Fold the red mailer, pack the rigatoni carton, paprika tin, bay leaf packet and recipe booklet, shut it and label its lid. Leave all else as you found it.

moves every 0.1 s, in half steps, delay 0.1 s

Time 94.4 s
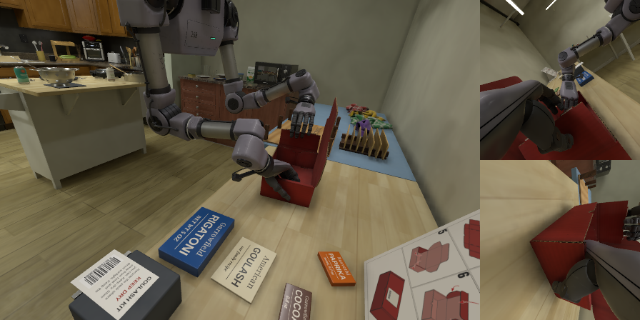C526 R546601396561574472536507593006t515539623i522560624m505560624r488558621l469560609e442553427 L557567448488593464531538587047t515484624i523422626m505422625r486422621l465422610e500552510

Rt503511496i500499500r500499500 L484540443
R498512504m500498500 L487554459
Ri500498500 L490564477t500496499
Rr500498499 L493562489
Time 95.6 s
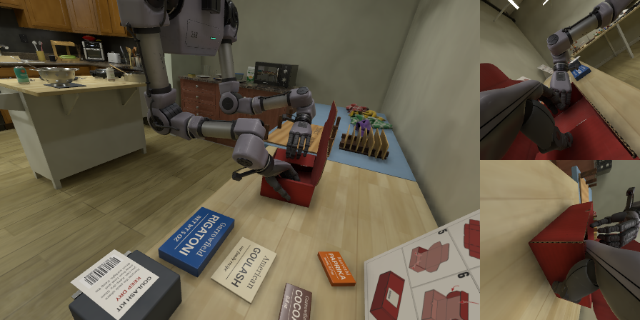C526 R546601396560574471536507593006t515539623i522560624m505560624r488559622l469560609e442553428 L554583438488593465532537587045t515482624i523422626m505422625r486422621l465422610e494552498

L503454516496500502500t500506500
Rt503511496 L508424533492498503500
L516420553490498505500t501507500i500497500m500497500r500497500l499497500
Rr500499500 L521440572488500503500i500498500m500498500l500498500
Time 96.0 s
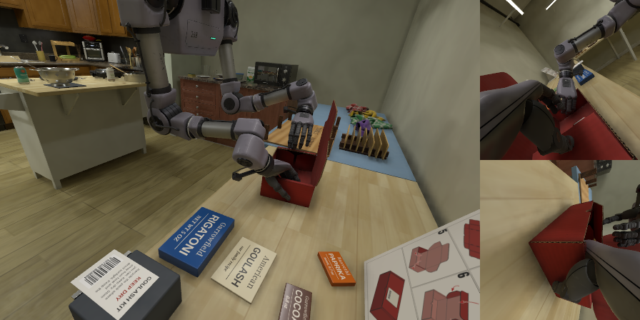C526 R546601396560574471536507593006t515539623i522560624m505560624r488559621l469560609e442553428 L555573442487591462530541586052t515488624i523420626m505420625r486420621l465420610e496552502

R496512502500498498500 L530460586488500501500t501505500i500497500m500497500r500496500l499497500
L533480595488502497500t500503500i500497500m500497500
Rr500498499 L535498599488502493500t499499500
L537510601489500489500r500499500l500499500
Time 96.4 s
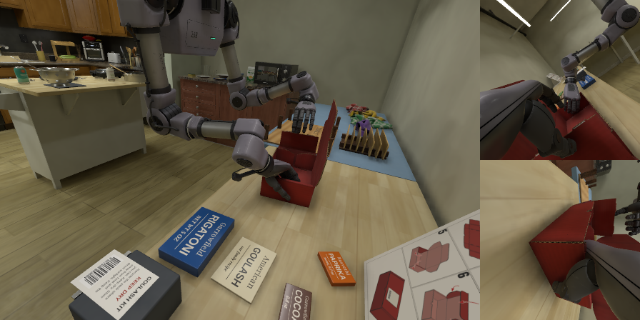C526 R546601396560574471536507593006t515539623i522560625m505560624r488559622l469560609e442553427 L563565461488588454532547582062t516493624i524416626m505416625r486416621l464416610e506549532

L537520599489500487500
Rr500499500 L537526597489502483500
L535538591491502481500
L532550579493502481500
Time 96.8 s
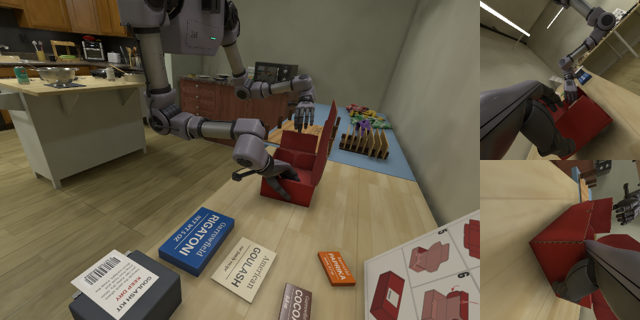C526 R546601396560574471536507593006t515539623i522560625m505560624r488559622l469560609e442553427 L570569478496585448537549579060t515491624i524416626m505416625r486416621l464415610e509542550

L526564558495502486500
Rr500498499 L515564535497502492500
Rm500499500 L505546516
Rt504511496 L501524508
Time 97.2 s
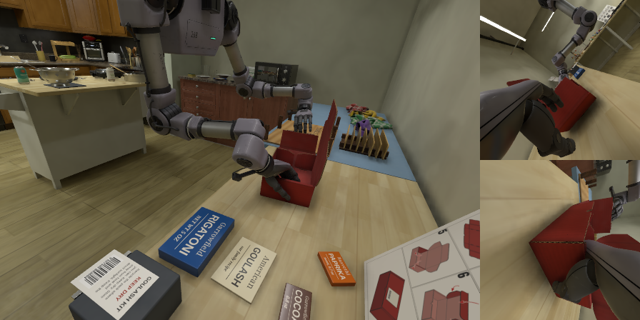C526 R546601396560574471536507593006t515539623i522560625m505560625r488559621l469560609e442553428 L575582489503583445542549576060t515491624i524416626m505416625r486416621l464415610e511539554

Rr500499500 L500508504502500498500
hold
hold
L485506461
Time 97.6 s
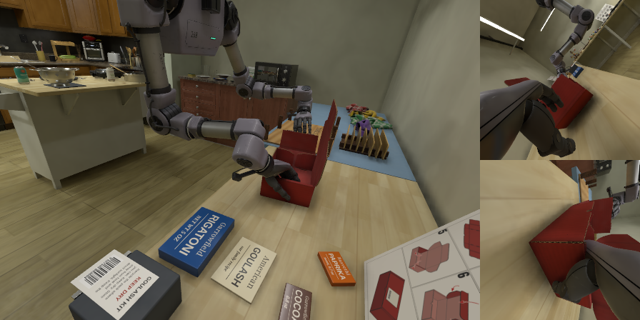C526 R546601396560574471536507593006t515539623i522560625m505560625r488559622l469560609e442553427 L575583489504584445543548576060t515491624i524416626m505416625r486416621l464415610e510540554

L472510422
Rr500498499 L461500397
R496512502m500498499 L463486397
Rt503511496 L465484401
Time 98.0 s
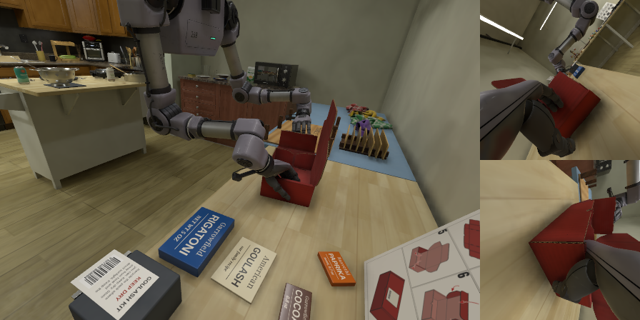C526 R546601396560574471536507593006t515540623i522561625m505560625r488559622l469560609e442553428 L570583474503584445543548576060t515491624i524416626m505416625r486416621l464415610e506545545

L467496399t500498500i500501500m500502500r500502500
Rr500499500 L475520408502500500500t500497500i500501500m500501500r500503500l501503500
L485540425504500498500t501486499i500507500m500503500
L493544453517496493500t502475496i499512498m500506499
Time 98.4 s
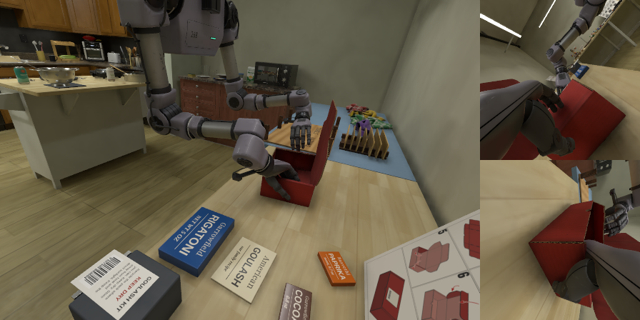C526 R546601397560574471536507593006t515540623i522560625m505560625r488559622l469560609e442553428 L564584454503584446543547577056t515489624i524418625m505417625r486418621l464417610e500551526

Rr500498499 L499536480527492488500t501476496i499513498m500508499r500503500l501503499
Rm500499500 L497528492531490484500t501486498i499507499m500505500r501507500l501507500
L495526490527490482500t500498501i500500501m500500501
L493524489522492480500t501500501
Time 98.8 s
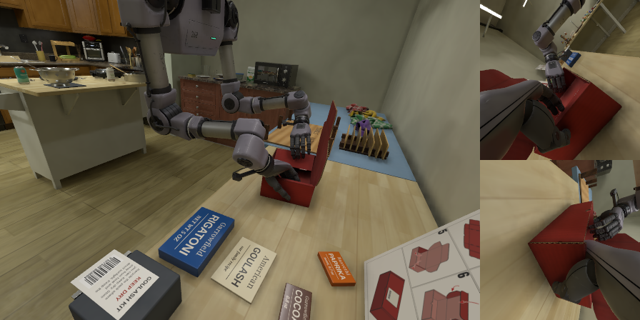C526 R546601396560574471536507593006t515538623i522560624m505560625r488559621l469560609e442553427 L565590452514592463542529586035t515476623i523427624m505424624r487423622l466423610e495553513

Rt504513496 L494522496520494479500
Rr500499500 L496520500518494477500t501491499i500505500m500504500r500501500
L496518502514492473500r500504500l501504500
L496516506510492473500t501491498i499506499m500504499r501506500l501505500
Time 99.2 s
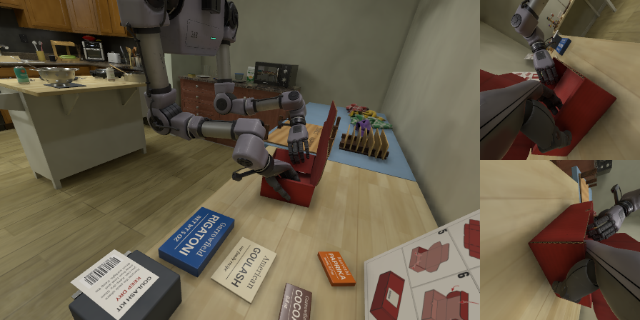C526 R546601396560574471536507593006t515539623i522560625m505560625r488559622l469560609e442553428 L565594451530592475541511591037t515478624i523426625m505425625r487426622l466425610e487554504

L496516506504494472500t501489498i499507499m500504499r501506500l501505499
L497516508500496474500t502489498l501504499
L495516508498498474500t502489498i499507499m500503500r500502500
L497514508498500474500t502489498i500506499m500503500r500502500l500502500
